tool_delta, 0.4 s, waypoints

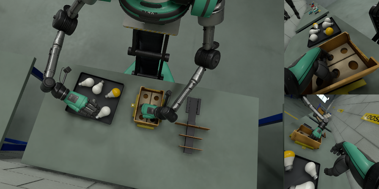R -251 912 213, 33 93 -17, 83 -37 -42, 64, tips 15 7 125, 21 86 126, 4 87 125, -12 87 122, -28 89 109. L 31 1069 242, 5 98 20, 98 -1 -18, 28, tips 14 -17 124, 15 -76 125, 7 -44 67, -10 -42 57, -22 -41 52. Base. Camera 1941, -1 96 29, 100 1 0

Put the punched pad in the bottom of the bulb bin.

R500500500500500500501t500499500i500500500m500500500r500500500l500501500 L503500485500500500501t500500500i500496500m500501507r500502508l501502507 B500500500
